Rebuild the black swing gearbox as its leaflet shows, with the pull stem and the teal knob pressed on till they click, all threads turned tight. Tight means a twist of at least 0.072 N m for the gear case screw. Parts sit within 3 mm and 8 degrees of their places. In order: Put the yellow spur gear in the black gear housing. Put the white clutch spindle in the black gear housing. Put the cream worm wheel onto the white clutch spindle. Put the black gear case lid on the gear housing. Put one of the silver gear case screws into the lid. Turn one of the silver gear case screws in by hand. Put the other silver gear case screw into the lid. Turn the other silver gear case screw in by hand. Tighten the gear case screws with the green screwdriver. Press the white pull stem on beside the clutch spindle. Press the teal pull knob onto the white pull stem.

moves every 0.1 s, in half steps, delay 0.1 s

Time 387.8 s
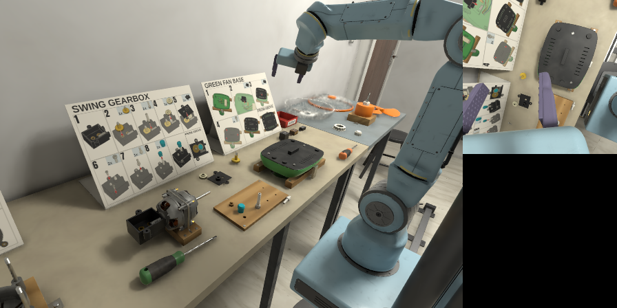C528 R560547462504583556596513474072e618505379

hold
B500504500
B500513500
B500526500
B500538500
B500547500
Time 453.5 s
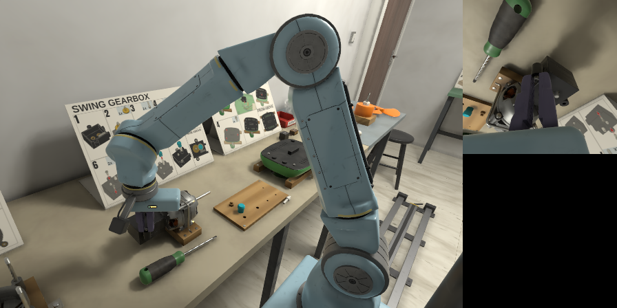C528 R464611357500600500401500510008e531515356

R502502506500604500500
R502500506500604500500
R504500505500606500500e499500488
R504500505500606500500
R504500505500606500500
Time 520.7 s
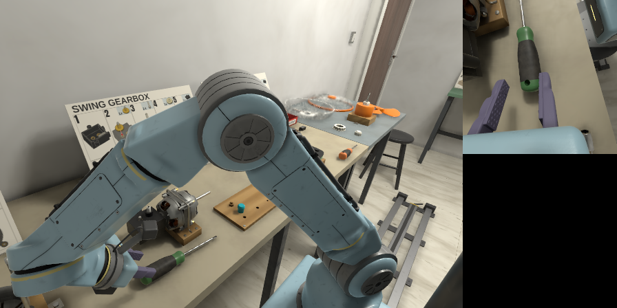C528 R473620337552571547568500426042e507531322

R513516510
R514520512
R515520514
R515520514
R512518513
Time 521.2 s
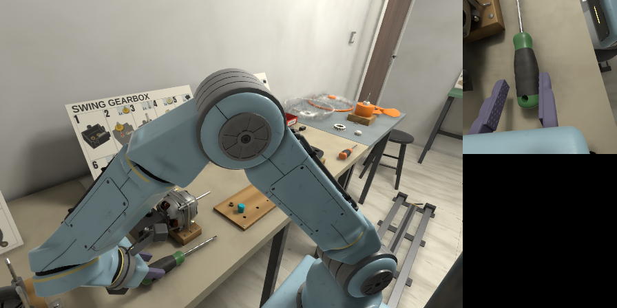C528 R476625340552571547568500426042e507531323

R512516513
R510514510
R508510507
hold
hold
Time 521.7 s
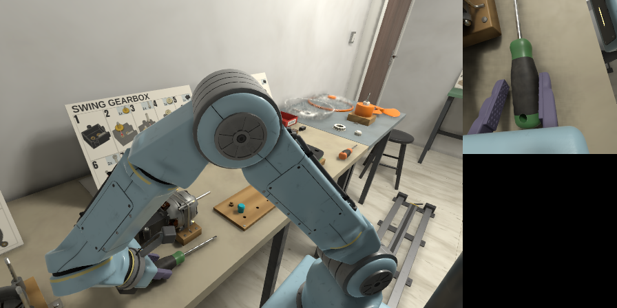C528 R479628342552571548568500426042e506531324

hold
R500500500500500500460
R500500500500500500460
R500500500500500500460
hold
hold
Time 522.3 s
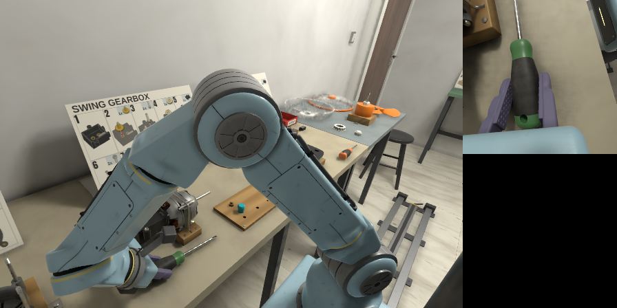C528 R479628342552571548568500426033e506531324

hold
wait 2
R500498500
R500486500
R500470500
R500442500
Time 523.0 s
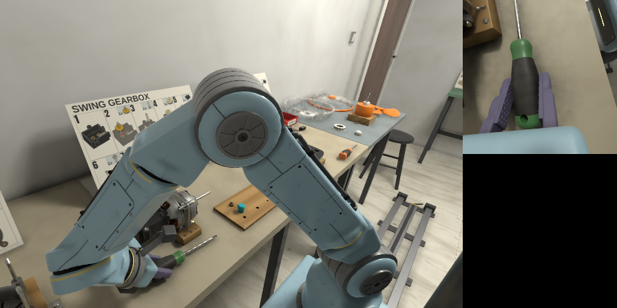C528 R479626342552571547568500426032e508530324

R500416503
R501400504495498504500
R499394506488494511500
R498400507475490526500
R493406510461486539500
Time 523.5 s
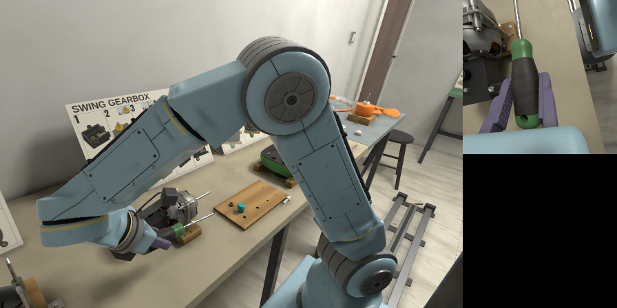C528 R479604343548575545569499428032e521520328

R491414512453484544500
R487424510451484544500
R484424512448484544500
R482426516447484542500
R478428521444484539500
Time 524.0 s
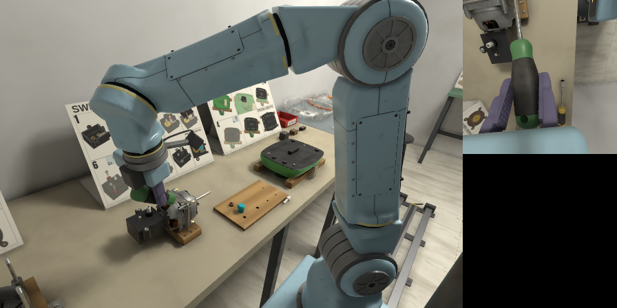C528 R475579346504600504581499441032e553507341

R477428527443484537500
R471430534442484536500
R465430543442484533500
R454448562452486526500
R448476574466490518500e421522541
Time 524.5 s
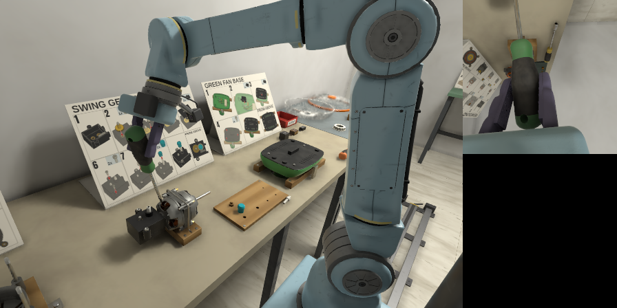C528 R468559356476584452590500456032e551507348

R453524567480496510500
R466564548
R480566527
R493548510
R501524502
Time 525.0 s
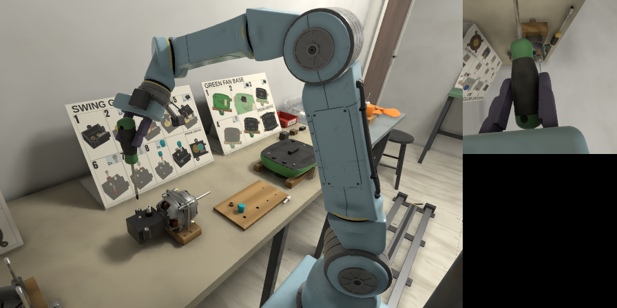C528 R458568368473576441591500458032e538512355

hold
hold
hold
R500502500
R500504500497500500500
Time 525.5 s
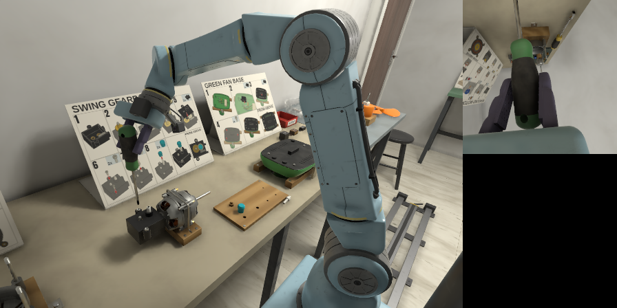C528 R458570369473576441591500458032e538512355

R501508502496500501500
R504510502497500502500
R503510500497500502500
R500508500
R500510500
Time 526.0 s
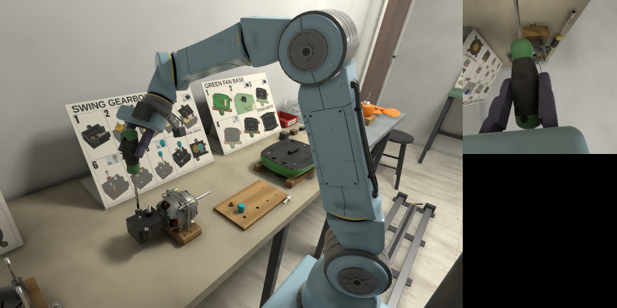C528 R458572369472574439591500458032e537513356

R500510500
R500500500
hold
hold
hold
hold
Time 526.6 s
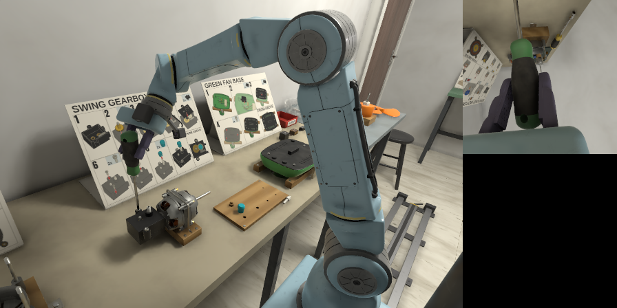C528 R458573369472574439591500458032e537513356

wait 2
R500502500500512500500
R498504497500528500500
R495504496502536499500
R493504498500536497500
R492506499500536497500
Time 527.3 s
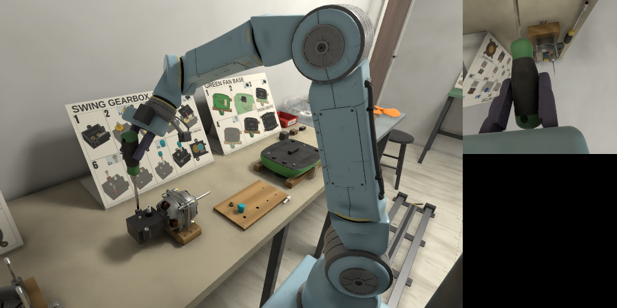C528 R458573368458574447578500438032e543510352

R496506498502536499500
R494506499502536499500
R494506499502538499500
R493506500500536497500
R496506501502536499500
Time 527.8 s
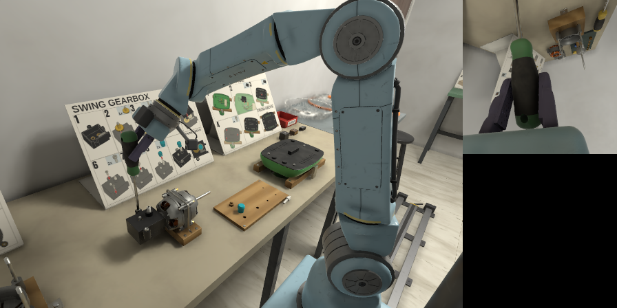C528 R456573368442573464553500415032e551507347

R496504501502538499500
R496504501502538499500
R494506502500536497500
R492506503500536497500
R492506503500538497500
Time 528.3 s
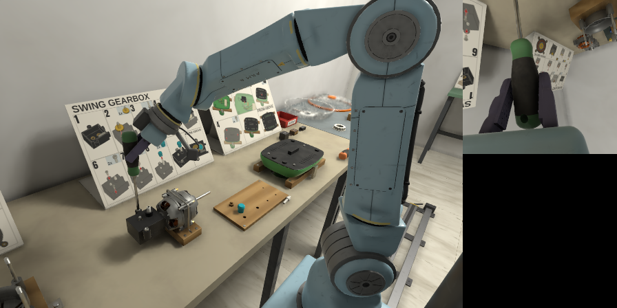C528 R455573368434574486520499402032e558506344

R494506502502536499500
R494506502502530499500
R500500500500500500500
hold
hold
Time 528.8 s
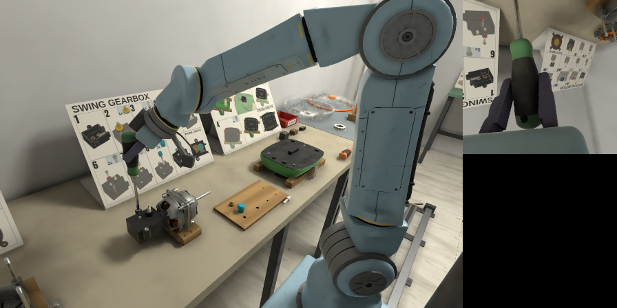C528 R454573368432574495507499400032e559506344

hold
hold
R500498500
R502488499500496500500
R503478498500492500500
R504482492500480500500
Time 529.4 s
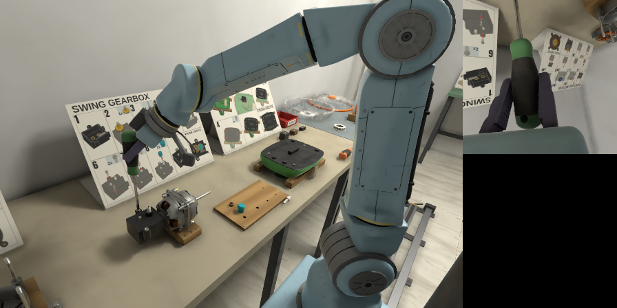C528 R454571367433574493509499400032e560505344

R507492490500466500500
R507496490500458500500
R507496490500456500500
R508498487500452500500
R509498488500450500500
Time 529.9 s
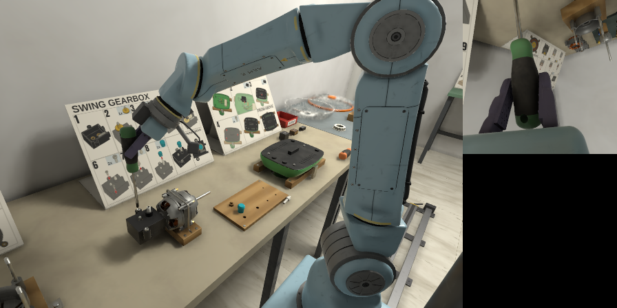C528 R456569365439574471543500410032e556506346

R510498490500450500500
R510498490499446498500
R510500490499444498500
R512502489500444500500
R515500494498444501500
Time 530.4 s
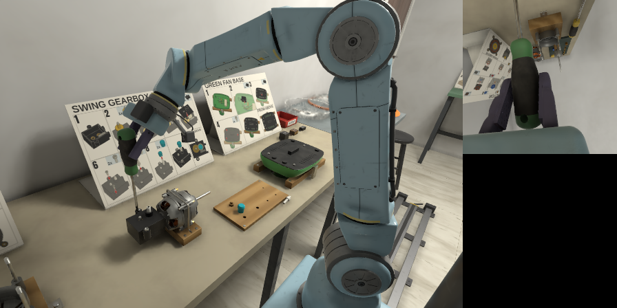C528 R459569362461574445581500442032e545509350

R517498493498446501500
R513500490500448500500
R511500492500450500500
R509502498499454498500e461516514
R510500497499456498500e467516512
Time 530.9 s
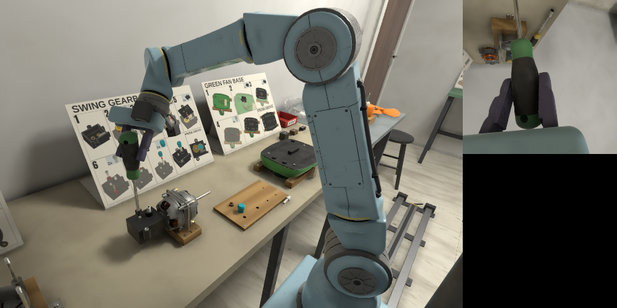C528 R463569360489574433599501484032e537512355

R511500492500456500500
R510502497500460500500
R509502498500464500500e488512531
R508502497500470500500e498512544
R509500498500472500500e502512553
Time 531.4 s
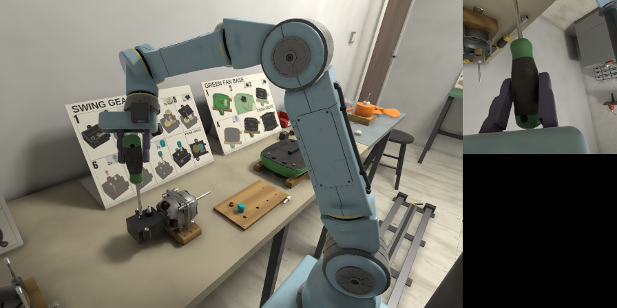C528 R466569359517574435597500525032e531517363

R508500497500472500500e500516557
R506500498500472500500e497520557
R506500495500472500500e495522554
R506502495500474500500e494522549
R508506497500478500500e495520541
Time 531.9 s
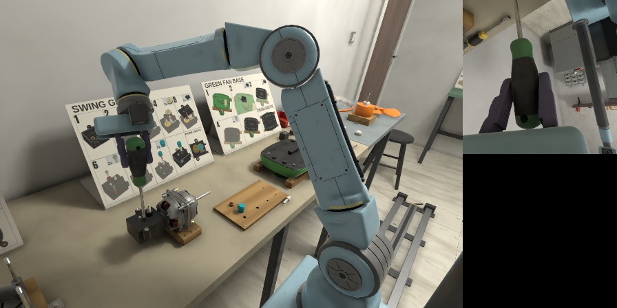C528 R468569358533574442587500550032e530522377

R506504495500484500500e497516530
hold
R500500500
hold
hold
R500502503497500500500
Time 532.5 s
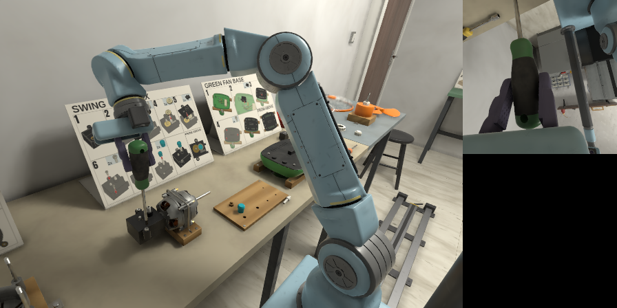C528 R469570358539574445582500557032e530524381

R498506501
R500508500498500501500e501506514
R500508500498500501500e503508518
R500508503e501508514
R500510500e500508513
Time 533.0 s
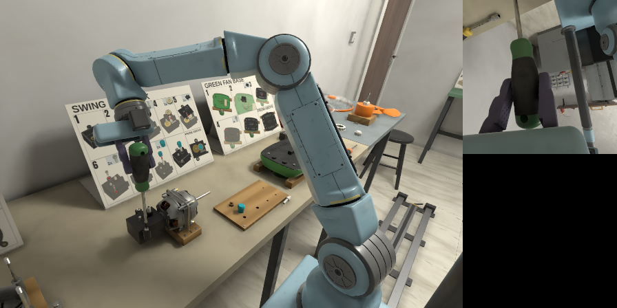C528 R469572358538573444582501557032e530526384

R500508500e501506514
R500500500e500500500
hold
hold
hold
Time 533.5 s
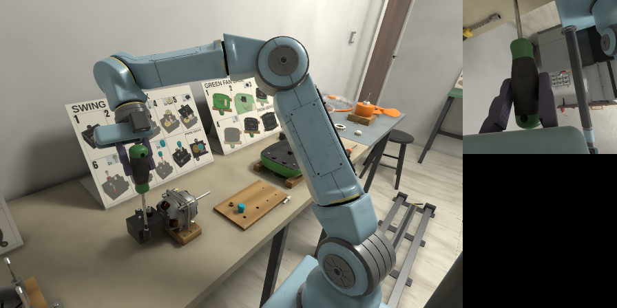C528 R469573358539573444582501558032e530526385

hold
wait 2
R502500499500512500500
R502502496500528500500
R501504494500534500500
R498504494502536499500
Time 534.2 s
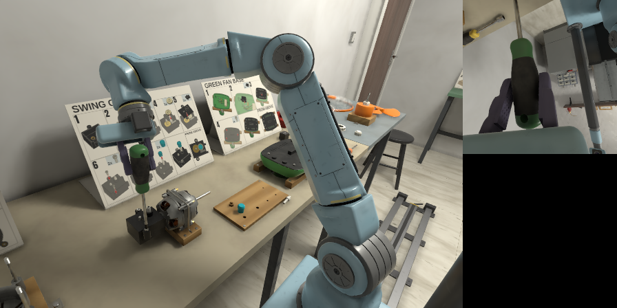C528 R469573357532573440587502549032e533524384

R498504494502538499500
R499506496502536499500
R498506497502536499500
R498504497502536499500
R498504494504536499500
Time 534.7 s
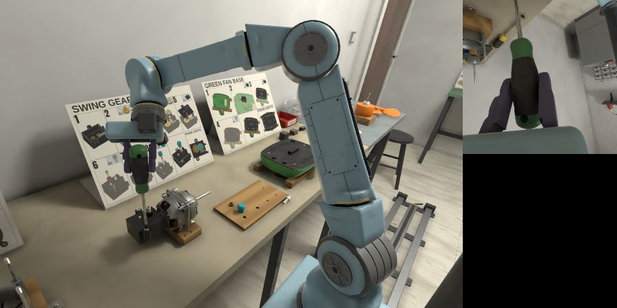C528 R469573356508572431599501512032e543516376

R498504494504536499500
R499504498502536499500
R499504498502536499500
R498504497503538498500
R498506497503538498500
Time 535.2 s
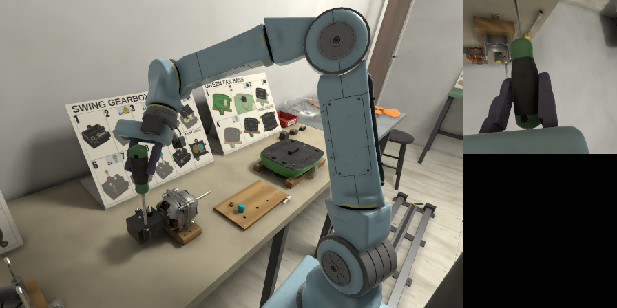C528 R468573354484572433598501478032e551511366

R498506497503528498500
R500500503500492500500
R500500503
hold
hold
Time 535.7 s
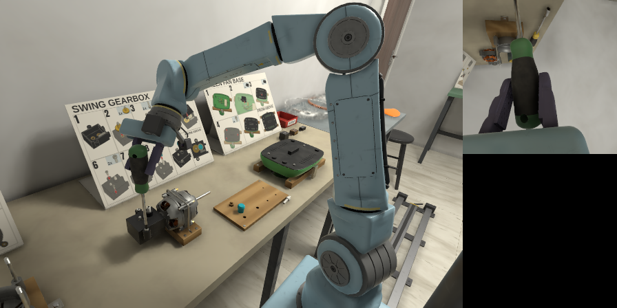C528 R468573354481572433596500472032e552510366

hold
R502486499
R506474495
R521484472507502500500
R532508452515506494500
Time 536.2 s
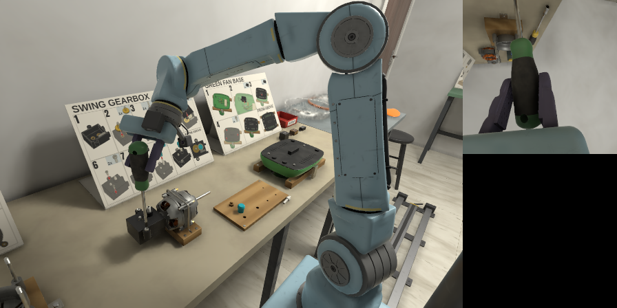C528 R469570353480573434596501472032e555509361

R535540447536512485500
R528564464553518478500
R522564479555520477500
R516560491552520476500
R511560492553520474500
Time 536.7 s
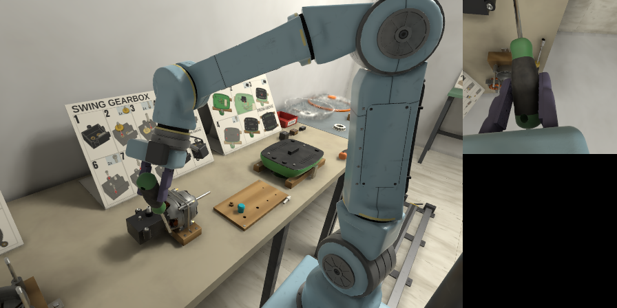C528 R477583343487595471591499458032e558506348

R507556492550520473500
R508556494549518472500
R506562498551520465500
R503564500551522462500
R501568502553522458500
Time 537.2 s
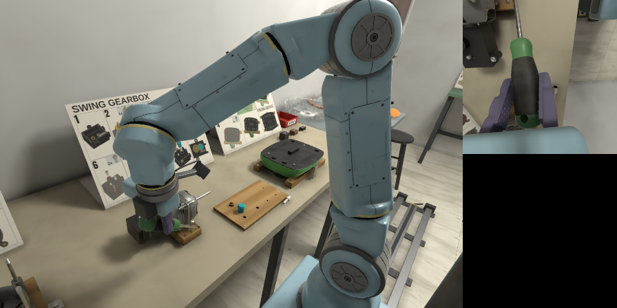C528 R480600342515597519580499440032e537512352

R501570502551522458500
R495584504541520462500
R495588504529514471500
R497570502514506485500
R498548501
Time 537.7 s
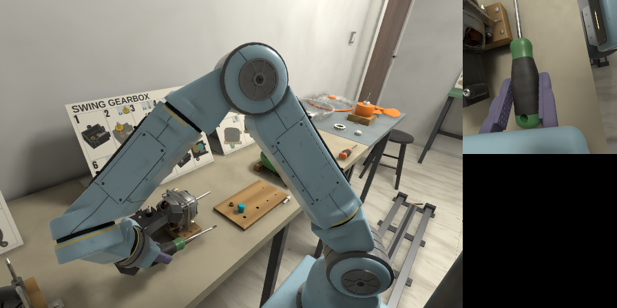C528 R479621343548574546569500427032e506530349

R501522502
R500504500
hold
hold
R500500500
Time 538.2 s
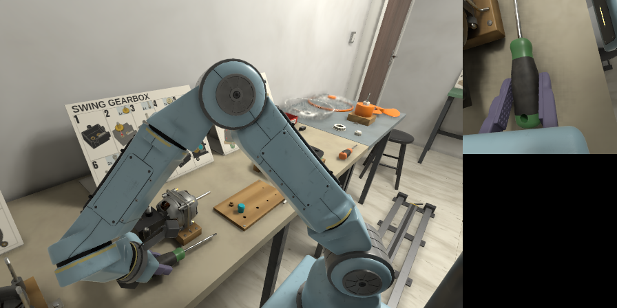C528 R479625343549574546569500427032e505532349

R500504500
R500508500
R500508500
R500508500
R500508500
R497512500500502497500
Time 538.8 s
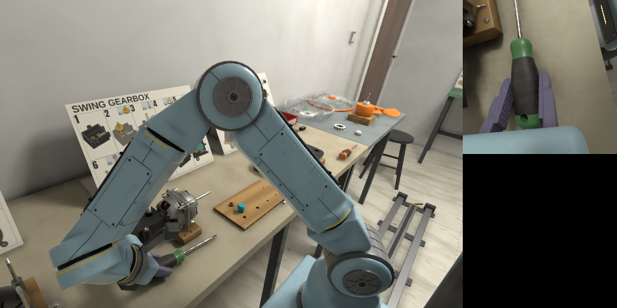C528 R479627343549574546569500427032e503533349

R497512500
R498498501498500501500
hold
hold
hold
